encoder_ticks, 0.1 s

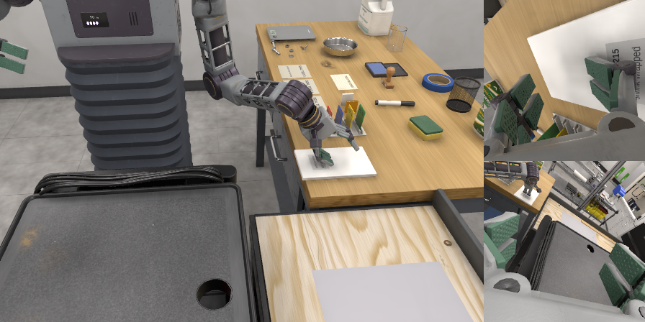R joints 39 56 -23 120 116 -63 123, 493 -106 1330, 11 92 -37, 95 1 31, 112. L joints -14 3 31 123 -25 -92 147, 326 608 960, -1 64 -77, 0 -77 -64, 76. Torso joints 493. Camera 1203 258 1645, -78 6 -62, 8 100 0
2488,2690,1785,3419,3373,1330,3445,112,1887,2082,2397,3445,1765,1002,3723,76,493

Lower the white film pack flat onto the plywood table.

2489,2689,1785,3418,3373,1330,3445,112,1871,2057,2359,3468,1732,993,3744,76,493
